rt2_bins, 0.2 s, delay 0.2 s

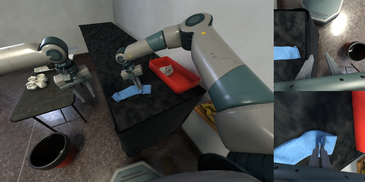R 620 -168 32, -11 -37 -92, -25 -89 38, 6. L 531 148 121, 3 -7 -100, -39 92 -8, 45. Base. Head -14 46. Camera 134 -19 524, 67 -17 -72, -25 -97 0

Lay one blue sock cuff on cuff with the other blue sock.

0 128 129 128 133 127 130 235 128 128 128 128 128 128 166 128 128 128 128 128
